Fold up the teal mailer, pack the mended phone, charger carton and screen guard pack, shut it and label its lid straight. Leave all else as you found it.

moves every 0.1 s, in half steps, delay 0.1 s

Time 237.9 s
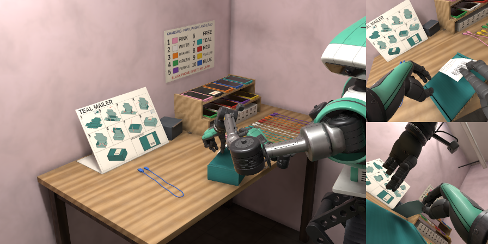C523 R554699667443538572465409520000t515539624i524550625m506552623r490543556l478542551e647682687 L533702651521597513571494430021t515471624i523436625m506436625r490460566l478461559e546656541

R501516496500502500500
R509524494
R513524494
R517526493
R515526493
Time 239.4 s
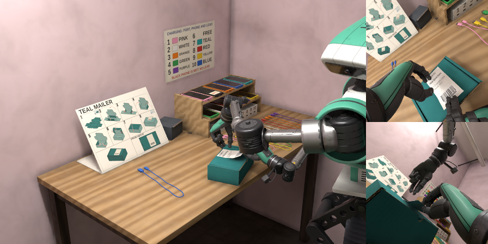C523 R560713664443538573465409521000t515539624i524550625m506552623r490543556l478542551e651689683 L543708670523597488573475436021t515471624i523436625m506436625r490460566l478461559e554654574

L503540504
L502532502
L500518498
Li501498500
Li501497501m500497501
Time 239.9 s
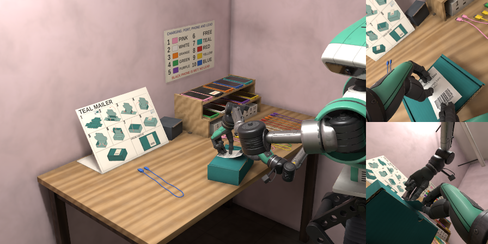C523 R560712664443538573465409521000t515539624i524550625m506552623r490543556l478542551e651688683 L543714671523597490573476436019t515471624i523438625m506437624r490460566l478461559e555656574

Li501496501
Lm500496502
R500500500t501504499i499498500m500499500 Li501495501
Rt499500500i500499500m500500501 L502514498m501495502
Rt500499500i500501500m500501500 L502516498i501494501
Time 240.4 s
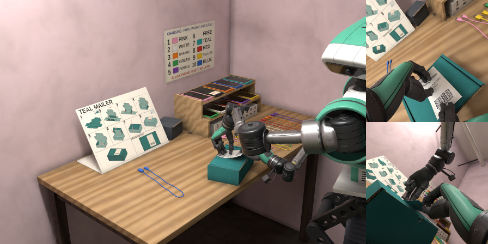C523 R560712664443538573465409521000t515539624i524551626m506552623r490543556l478542551e651688683 L544714671523597490573476436019t515471624i523438624m506437624r490460566l478461559e555656574

Rt500498500i500502500m500502500 Li501493502m501494503
Rt500499500i501505501m500503500
Rt500498500i501506500m500503500 Lm500493503
Rt500495499i501512500m500506500r500499502l500499503 Li501492502m500493503
Rt500495499i500511500m500505501r500498506 Li502491502m500492503
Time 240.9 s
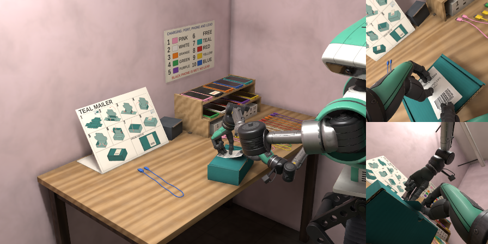C523 R560712664443538573465409520004t515535625i524552626m506555623r490543556l478542551e651688683 L544714671522597490573477436019t515471624i523438624m506437624r490460566l478461559e555656574

R502500500t500496499i500507500m500504502r500499505l501498506 Li502491503m501492504
R508500497r500499503l500499503e510508498 Li502490503m501491504
R511500494m500501501r500500502e515512495
R515500491m500501500r500500502l500500502e519514495 Li502489503m500490504
R516498489r500500502e515510495 Li502488502
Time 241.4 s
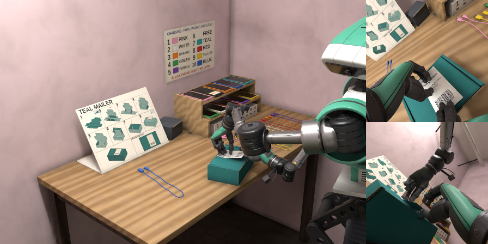C523 R561713664443538573465409520016t517530624i524561625m506560625r490541562l478540556e653690682 L544714671522597490573476436018t515471624i523439625m506438624r490460566l478461559e555656574

R519500491t496502500r500500502 Lm500489504
R519498491r500500502l501500502 L497516496i502486502
R513500494t499502500e514508498 Lm501488504
R508502497r500499501e513508494 Li502487502
Rr500499501l500499501
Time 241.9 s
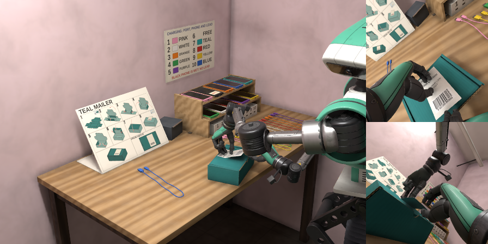C523 R565712661443538573465409521015t514531624i524561625m506561625r490541565l479540559e656692681 L544714671522597490573476436020t515471624i524436625m506436625r490460566l478461559e555656574

R498500502
Lm501489504
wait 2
Lm501488504
R496502503
R495504505 Li501487502
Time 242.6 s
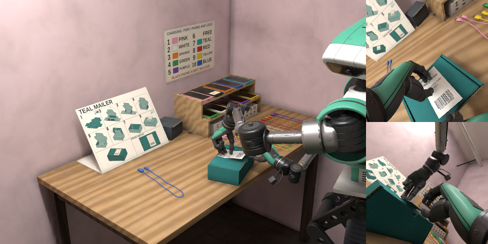C523 R565712661443538573465409520014t515532624i524561625m506561625r490540566l478539560e657692681 L544714671522597490573476436021t515471624i524436625m506436625r490460566l478461559e555656574

hold
hold
hold
R519492503497496496500t500495500i500505500m500506500 L500504498498498500500t500496500i500500501m500500502
R538482510495490495500t500489500i500511500m500511500 L504492497499494504500t501493499i500502500m500502500r500500499
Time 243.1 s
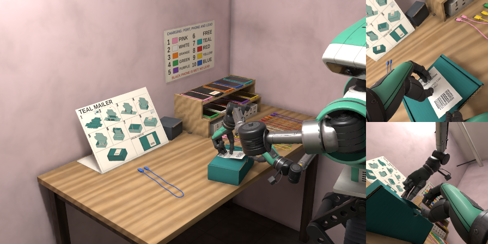C523 R566712661443539572464409521017t515531624i524562625m506562625r490540566l478539560e658692682 L544714671522597490573477436021t515471624i524434626m506435626r490460566l478461559e555656574

R544476531492478489500t500485500i500515500m500515500 L511484496502486514500t502483495i499509498m499508497r500500497l500500498
R537474550492470487500 L521478492505480519500t503474489i498516494m499515493l501500497
R533472563489466486500i500506500m500506500 L534486488506478521500t502479491i498513496r500500497
R532474566489466486500 L542498483505480519500t498513505i501496502m501496503r500500502l500500502e495496493
R528474568489466484500 L546508482505484515500t499513506m501493504l500500502
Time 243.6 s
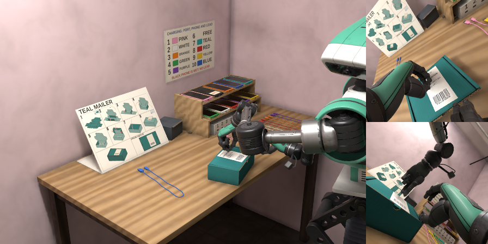C523 R575706673433551554449415517046t514516624i524577626m506577625r490540566l478539560e678674699 L550711669509600496585490448000t516453619i523443624m506446622r490460563l479461557e553655572

R526474571489466482500 L544510482504484513500t499514505m501493503r500500502
R526474581490468479500 L538514485504486511500r500500501l500500501
R524478591492472475500 L532518488504490510500
R520482604493478471500 L519522493
R517484611494482466500 L508524497t500503500i500497500m500498500
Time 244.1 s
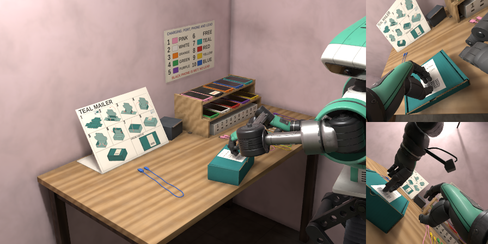C523 R581702693434568532430429509047t515516624i524577626m506578625r490540566l478539560e700647702 L558715665500600501590500456013t515467624i524440625m507439625r490460566l478461560e554657572

R516486615496484464500 L496518499
R512486607498486466500 L494512499i500496501m500497501
R506490570499490480500 L492512501t500505500i500493501m500494501
R500494526 L490512502t500505500i500492501
L490512502t500508500i501487501m500490501
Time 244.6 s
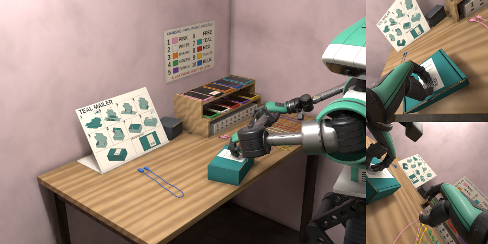C523 R585699714448582525416446503047t515516624i524577626m506578625r490540566l478539560e707639700 L557716666500600501590500456018t515471624i523439624m506437624r490460566l478461560e554658572

R498502498500500498500 L490510502i501488502m500491502
L490510502t500510501i501484502m499487502
L488510502i501485502m500488502
L488512502i501482501m500486501
L488512502t500501500i501484501m500488502
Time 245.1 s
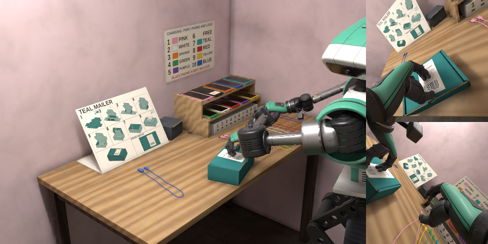C523 R585699714448582525416446503047t515516624i524577626m506578625r490540566l478539560e707639700 L556716667499600501590501456040t515481625i523428624m506426624r490460566l478461560e555658572

L488512502t500502500i501483501m500488502
L486512502i501485501m500490502
L486514502t500504500i500486500m500488501
L488514502t500504500
L488514500t500505500i500491499m501489501
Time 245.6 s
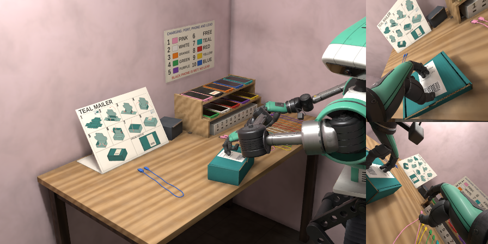C523 R585699713448582525416446503047t515516624i524577626m506578625r490540566l478539560e707639700 L554716668499600501590501456056t515485625i524409625m506420624r490460566l478461560e555658573

L488512500t500506500i500499500m501485502
L488512500t500506500i500501500m501485502
L488512502t500505500i500501500m501484501
L488514502t500504500m500485501
L488514502t500504500i500498500m500484501
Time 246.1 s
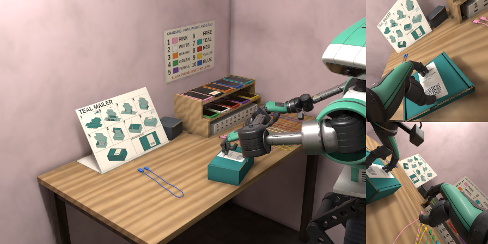C523 R585699713448582525416446503047t515516624i524577626m506578625r490540566l478539560e707639700 L553715668499600501590502456068t515493625i524410625m506409624r490460566l478461560e555658573

L488514502t500504500i500496500m500487501
L488514502t500504500i500495500m500487501
L488514502t500504500i499495500m500487501
L488514502i500499500e500496502
Li500502501
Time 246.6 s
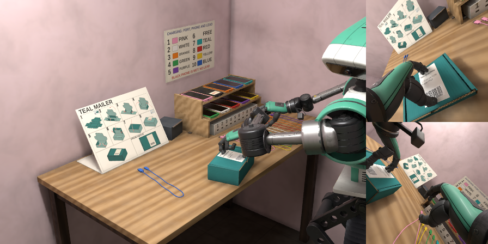C523 R585699713448582525416446503047t515516624i524577626m506578625r490540566l478539560e707639700 L551715669498600501590502456080t515498625i523404625m506404625r490460566l478461560e555657574

Li500503500m501491501
Li500502500m501493501
hold
Lm501494501
L496500499m500495502
L496474499m500496502
L492450491497502496500
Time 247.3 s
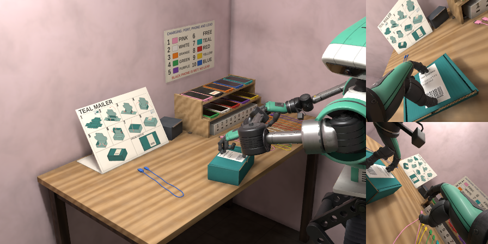C523 R584700714449582525416446503047t515516624i524577626m506578625r490540566l478539560e707639700 L551714669499600500590501456081t515499625i524407625m507399626r490460566l478461560e555656573

L490434475500506502500m500505500
L485444448501512506500m500507499
L478460421504518510500m500507499e460476411
L472478405502522512500m500504499e463478391
L469484400502522512500e471482381
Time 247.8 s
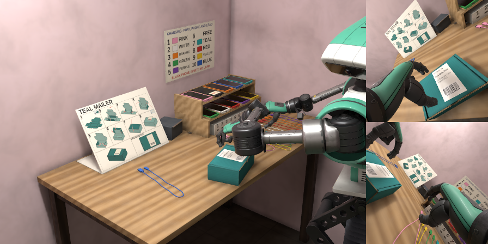C523 R584700714448582525416446503047t515516624i524577626m506578625r490540566l478539560e707639700 L546702655492600503584508447077t515499625i524407625m506407626r490460566l478461560e547650557

L469484400502524512500e481482377
L471484400502524512500
L471484400502522512500
L471484400502522512500
L470486398502522514500
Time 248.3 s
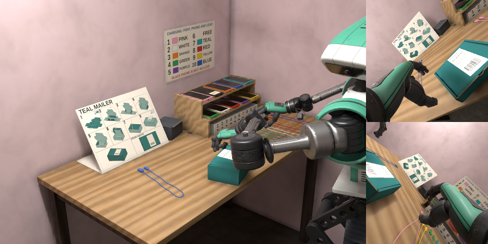C523 R584700714448582525416446503047t515516624i524577626m506578625r490540566l478539560e707639700 L538698630482598508571518432077t515499625i524407625m506407625r490460566l478461560e546646525

L471484400502522514500e541478371
L478486421502518510500
L489492457
hold
hold
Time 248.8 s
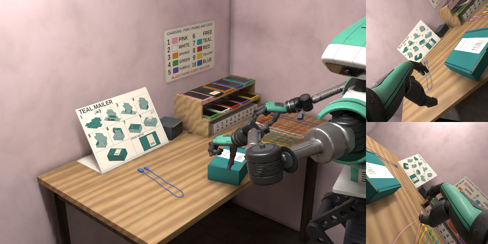C523 R584699713448582525416446503047t515516624i524577626m506578625r490540566l478539560e707639700 L533695615477596512560524424077t515499625i524407625m506407625r490460566l478461560e553643505

hold
hold
hold
L500498498
L498500498
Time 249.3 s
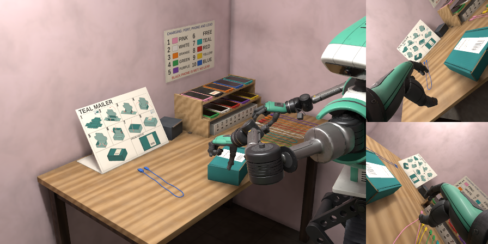C523 R584700714449582525416446503047t515516624i524577626m506578625r490540566l478539560e707639700 L533696615477597512561524424077t515499625i524407625m506407625r490460566l478461560e553643505

hold
hold
hold
hold
hold
